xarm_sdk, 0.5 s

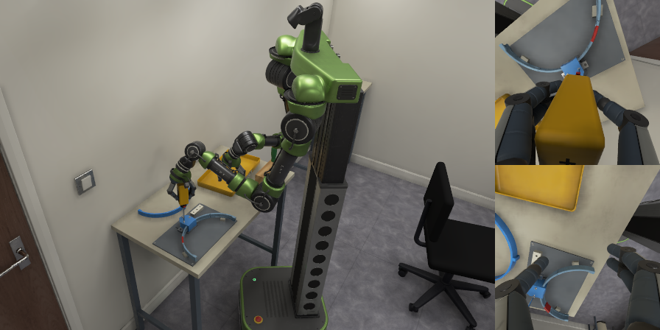R 304 -120 1015, 0 0 -100, -98 19 0, 87, tips 0 -53 146, 12 52 146, -12 52 146. L 522 45 1052, -1 -3 -100, 94 33 -2, 35, tips 0 24 143, 12 -28 146, -12 -28 146. Base. Camera 365 1376 2132, -8 -82 -57, -100 7 4
right.set_servo_cartesian([303.9, -119.9, 1015.1, -179.8, 0.1, -100.8])
right.set_gripper_position(589)
right.move_thumb(0.0, -52.9, 145.6)
right.move_index(11.5, 51.6, 146.5)
right.move_middle(-11.5, 51.6, 146.5)
left.set_servo_cartesian([521.6, 45.5, 1051.9, -178.8, 1.2, 109.4])
left.set_gripper_position(234)
left.move_thumb(0.0, 23.7, 143.3)
left.move_index(11.5, -28.0, 145.9)
left.move_middle(-11.5, -28.1, 146.3)
base.move(0.0, 0.0, 0.0)

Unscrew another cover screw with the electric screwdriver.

right.set_servo_cartesian([304.8, -119.7, 1014.9, -179.8, 0.1, -100.8])
right.move_thumb(0.0, -53.1, 145.5)
right.move_index(11.5, 51.9, 146.4)
right.move_middle(-11.5, 51.9, 146.4)
left.set_servo_cartesian([520.3, 46.4, 1042.4, -178.5, 0.9, 109.5])
left.set_gripper_position(135)
left.move_thumb(0.0, -13.6, 123.2)
left.move_index(11.5, 5.6, 132.7)
left.move_middle(-11.5, 6.4, 132.9)
